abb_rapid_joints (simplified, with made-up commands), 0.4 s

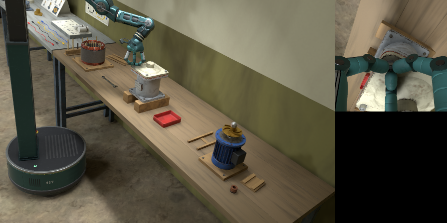R joints 29 51 33 -30 -112 -50, 490 -283 230, 0 0 -100, 96 29 0, 8, tips 0 -13 136, 10 6 136, -11 6 137. Torso joints 834. Base. Camera -3 -1971 986, 35 79 -51, 94 -33 13
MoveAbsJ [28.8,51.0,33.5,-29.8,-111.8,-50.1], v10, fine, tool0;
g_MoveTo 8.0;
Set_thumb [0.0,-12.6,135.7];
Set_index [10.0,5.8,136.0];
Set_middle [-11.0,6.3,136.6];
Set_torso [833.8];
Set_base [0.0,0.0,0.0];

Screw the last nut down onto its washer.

MoveAbsJ [27.5,43.5,48.9,-36.9,-108.3,-69.8], v200, fine, tool0;
g_MoveTo 11.3;
Set_thumb [0.0,-15.0,135.6];
Set_index [11.1,6.3,136.0];
Set_middle [-12.0,6.8,136.7];
Set_base [0.2,0.0,0.0];
